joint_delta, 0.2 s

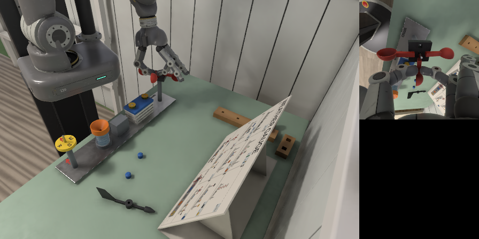R joints -100 3 -22 144 -37 41 49, 198 290 156, 27 -3 -96, 74 65 18, 3, tips 0 -15 158, 30 108 170, 0 12 159, -30 100 174. Torso joints 759. Base. Camera 872 -140 665, -57 47 -68, 61 79 4

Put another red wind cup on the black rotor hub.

R531500490495578487400497t500507496i500500500m500488494r500500500 B500500500
